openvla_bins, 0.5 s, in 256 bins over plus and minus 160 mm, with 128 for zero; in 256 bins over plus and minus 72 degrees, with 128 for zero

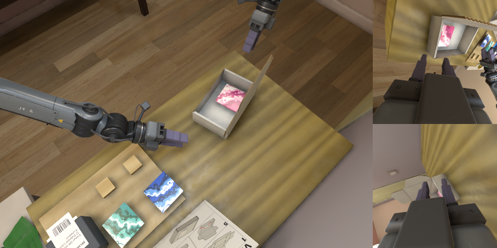R -15 53 737, 92 20 34, -39 39 83, 32. L 225 -276 831, -26 76 60, -48 44 -76, 40. Base. Camera 814, -4 -41 -91

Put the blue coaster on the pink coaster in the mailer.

78 179 133 130 161 182 87 128 128 128 128 128 128 108 128 128 128
